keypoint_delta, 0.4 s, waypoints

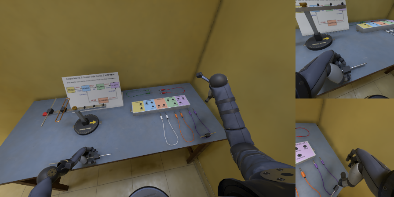R 393 495 480, 0 100 0, 80 0 60, 25, tips 16 19 107, 16 74 107, 6 44 74, -10 41 66, -22 39 59. L -323 721 215, 56 82 9, 16 0 -99, 21, tips 15 -22 125, 15 -72 125, 7 -43 74, -10 -40 66, -22 -39 60. Base. Head -12 45. Camera 754, 0 71 70, 100 0 0

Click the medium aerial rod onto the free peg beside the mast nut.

R500500500497500497504500502t500500499i501500500m500500500r500500499l500500500 L502517500498499507498500498t500500500i500500500m500500500r500499499l500500500 B500500500
